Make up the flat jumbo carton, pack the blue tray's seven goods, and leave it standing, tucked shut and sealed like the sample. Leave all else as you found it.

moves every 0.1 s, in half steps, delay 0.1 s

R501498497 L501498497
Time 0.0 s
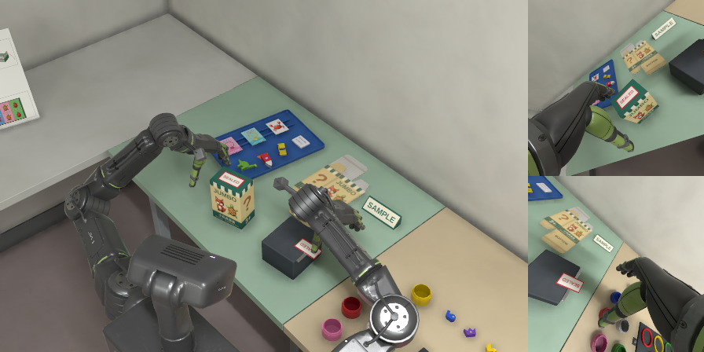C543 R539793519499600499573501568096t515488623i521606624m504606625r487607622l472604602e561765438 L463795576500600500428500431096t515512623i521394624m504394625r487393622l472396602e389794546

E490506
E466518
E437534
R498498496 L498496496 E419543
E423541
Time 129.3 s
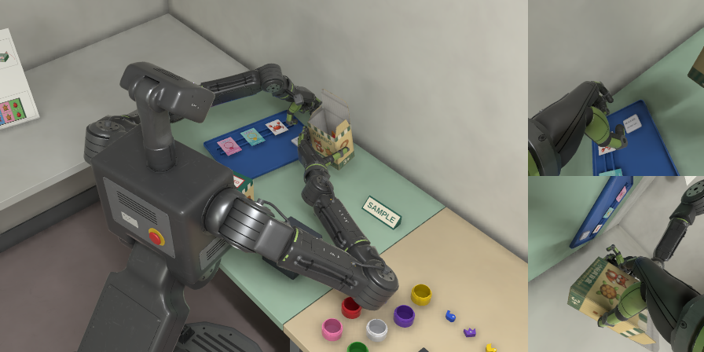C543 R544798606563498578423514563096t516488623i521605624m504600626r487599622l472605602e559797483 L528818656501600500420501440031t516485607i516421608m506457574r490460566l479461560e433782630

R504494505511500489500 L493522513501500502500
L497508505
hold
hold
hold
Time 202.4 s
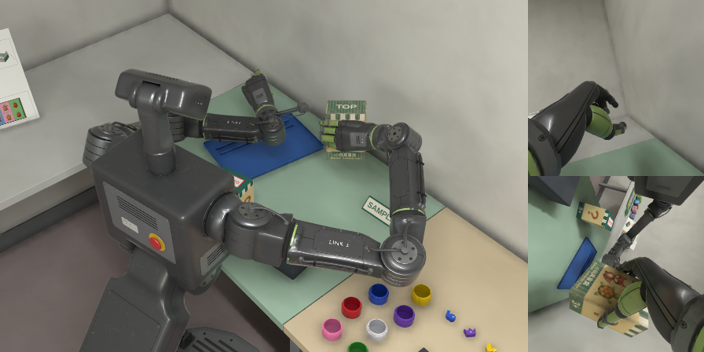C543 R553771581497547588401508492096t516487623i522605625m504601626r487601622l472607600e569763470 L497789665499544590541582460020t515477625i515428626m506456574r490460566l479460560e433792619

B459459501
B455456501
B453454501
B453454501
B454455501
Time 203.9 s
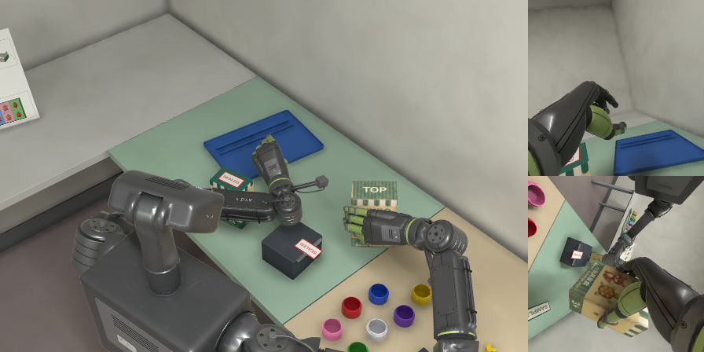C543 R562771509496547588401509491096t516487623i522605625m504601626r487601622l472607600e579763399 L505789592498544590542582461020t515477625i515428626m506456574r490460566l479460560e441792546

B478464501
B473456500
B470451500
B467447501
B466445502
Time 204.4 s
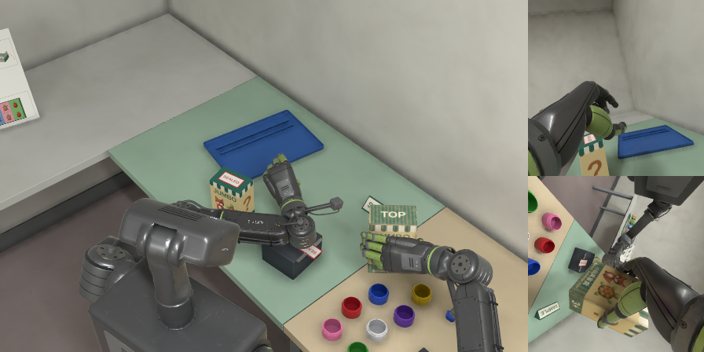C543 R570770487496546589401508491096t516487623i522605625m504601626r487601622l472607600e587763377 L514788570498543590542582461020t515477625i515428626m506456574r490460566l479460560e450792525

Ri499494501r500497501 B466444501
B468446501
B471451501
B474457501
B478465500
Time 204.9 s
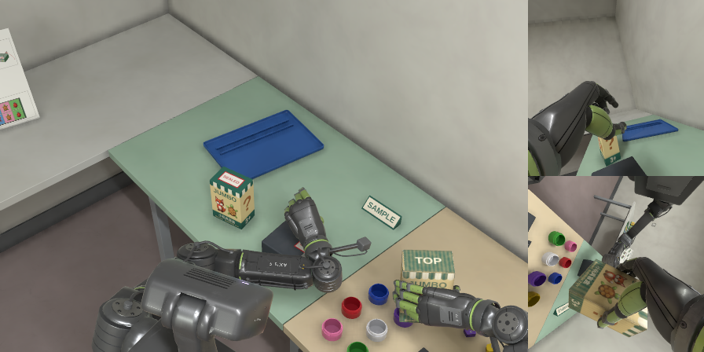C543 R583771456495546589401508490096t516487623i521605624m504602626r487601622l472607600e601763347 L526788539497543590542582462020t515477625i515428626m506456574r490460566l479460560e462792493

B484474500
B490483500
hold
hold
hold
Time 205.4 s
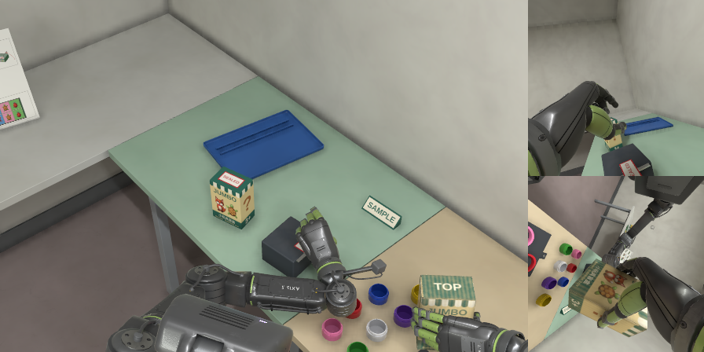C543 R588770443495546589401508490096t516487623i521605624m504602626r487601622l472607600e606763334 L531789526497543590542582462020t515477625i515428626m506456574r490460566l479460560e467792480

hold
hold
hold
hold
hold
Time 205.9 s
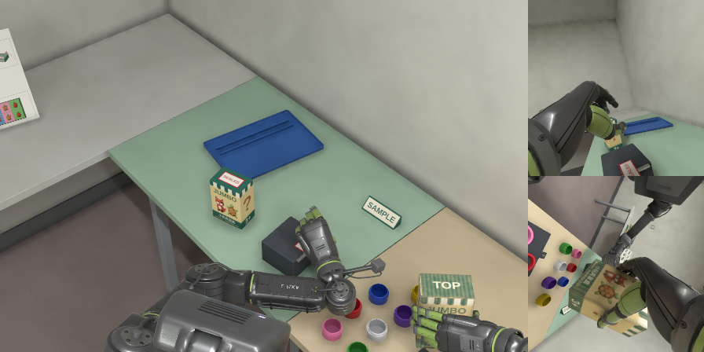C543 R588771443495546589401508490096t516487623i521605624m504602626r487601622l472607600e606763334 L531789526497544590542582462020t515477625i515428626m506456574r490460566l479460560e467792480

hold
hold
L500508496497498499500
L507520491495496498500
L514538488492494497500e529528471
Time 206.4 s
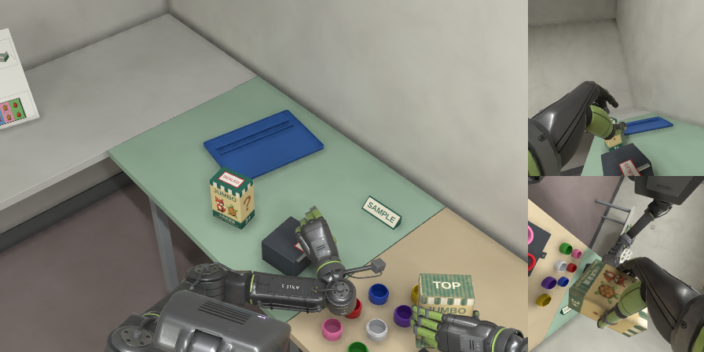C543 R588771444495546588401508490096t516487623i521605624m504602626r487601622l472607600e606763334 L531790526497544590542582461020t515477625i515428626m506456574r490460566l479460560e468792479

L520554485490490496500e537536459
L524564484488490496500
Rt498512503i500494502r500498500 L524564484488490496500
L518568486488492496500
L508566492492494497500
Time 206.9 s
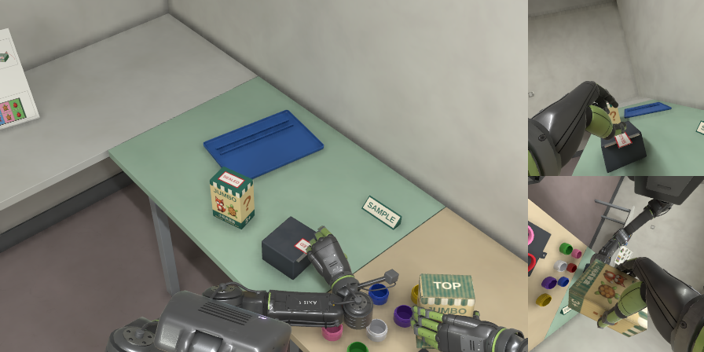C543 R588771443495546588401508490096t516487623i521605624m504602626r487601622l472607600e606763334 L537805522491553585548577457020t515477625i515428626m506456574r490460566l479460560e477799470

L496560502
L490550506
L489532509
L490518506497500499500
L493506503
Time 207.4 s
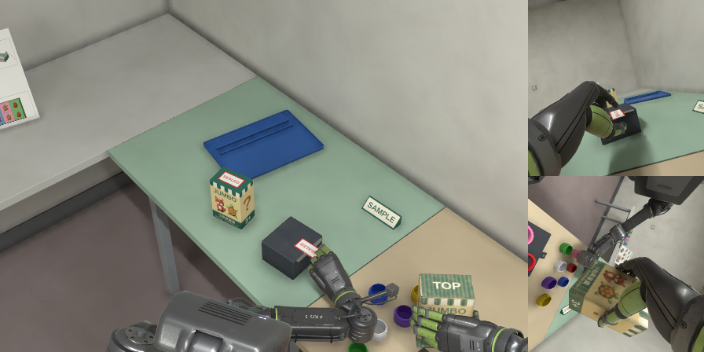C543 R588771444495546588401508490096t516488623i521605624m504602626r487601622l472607600e606763334 L537820523489556582550575456020t515477625i515428626m506456574r490460566l479460560e479804464

L496500500500500500500
hold
hold
L479506517t500494500i500506500
L464512534500498500500
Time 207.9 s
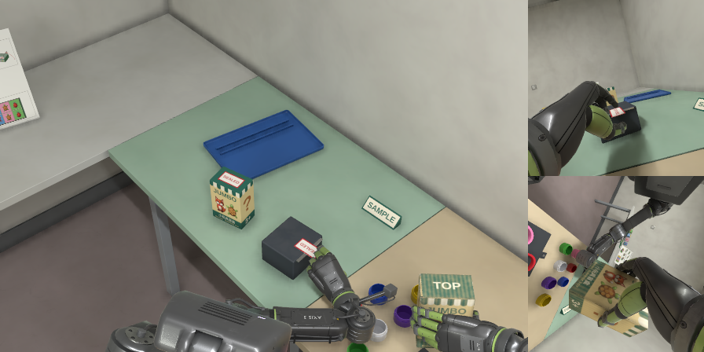C543 R588771444495546588401508490096t516488623i521605624m504602626r487601622l472607600e606763334 L536821523489556582550574456020t515477625i515428626m506456574r490460566l479460560e479805464

L462510533t500494500i500506500
L472502522t500494500i500506500
L485500511i500506500
Lt500495500i500507500
Lt500494500i501507500
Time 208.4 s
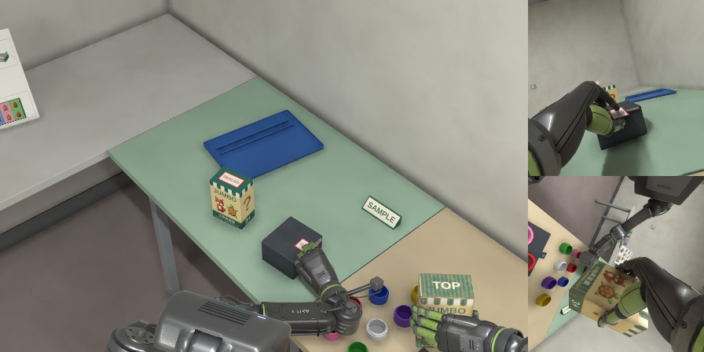C543 R588771444495546588401508490096t516488623i521605624m504602626r487601622l472607600e606763334 L529823530489556582551574456007t515468625i515437626m506456574r490460566l479460560e473806467

Lt500494500i501507500
Lt500494500i501507500
Lt500494500
Lt500497499i500505498
Lt501494497i502509496m501500498r500499498l500500498
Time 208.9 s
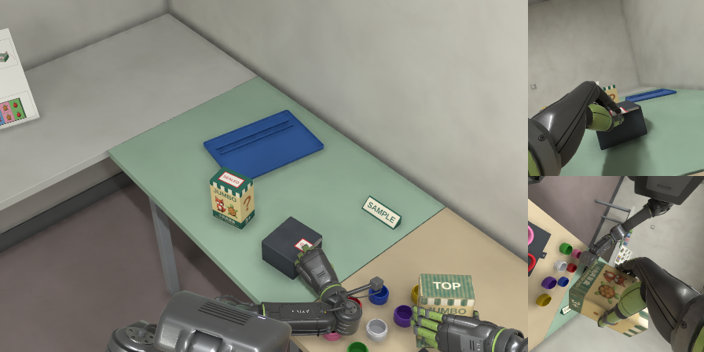C543 R588771443495546588401508490096t516488623i521605624m504602626r487601622l472607600e606763334 L529823529489556582551574456000t515461625i516444627m506456574r490460566l479460560e473806467

Li502509496m501500497r500500497
Lt501493498i502511497m500500497l501500497
Lm500500497r500500497
Lm500500497r500500497l501500498
Lt500495498m500500497r500500497l500500498
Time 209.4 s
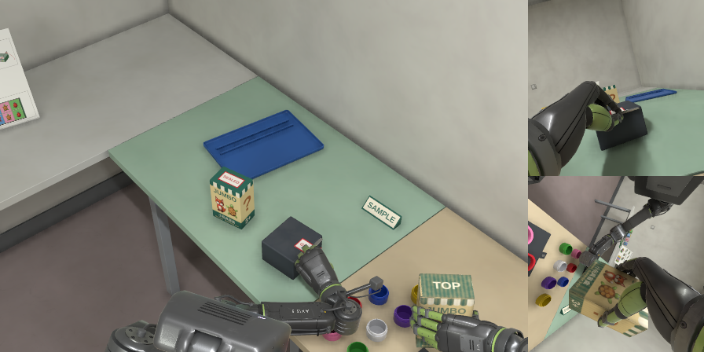C543 R588771444495546588401508490096t516488623i521605624m504602626r487601622l472607600e606763334 L529823530488556582551574457000t515458624i517445626m506456571r490460563l479460557e473806467

Lm500500497r500500497l500500498
Lm500500497l500500498
Lm500500497r499499498l500499498
hold
L499496498l500499499
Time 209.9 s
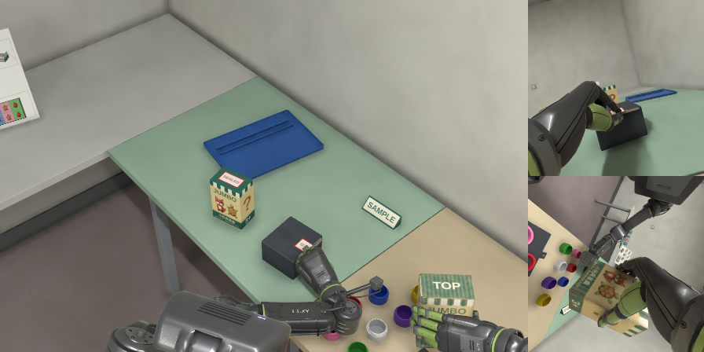C543 R588771444495546588401508490096t516488623i521605624m504602626r487601622l472607600e606763334 L529823530488556582551574457000t515458624i517446626m506456566r490460559l479460554e473806467

L499492498501500502500r500499499l500499499
L500482496505500507500e503488507
L502472495508502510500
L504462494512500513500
L504454494515500515500t500496499i500506498r500499500
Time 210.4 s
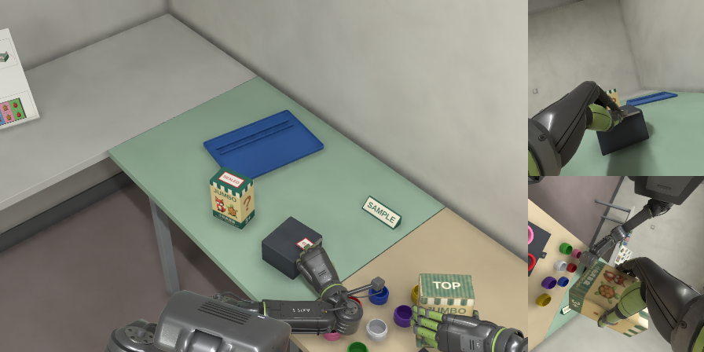C543 R588771444495546588401508490096t516488623i521605624m504602626r487601622l472607600e606763334 L530820529486553584547578458000t515458624i517447626m506456565r490459558l478459552e473804468

L503450492518500518500t500497499i500505498m500500501r500500501l501501501
L502452495518500518500m500500502r500500502l501501502
L500464496515500515500t501496499e504496500
L501476497508500510500m500500502e502504495
L499488498504500505500
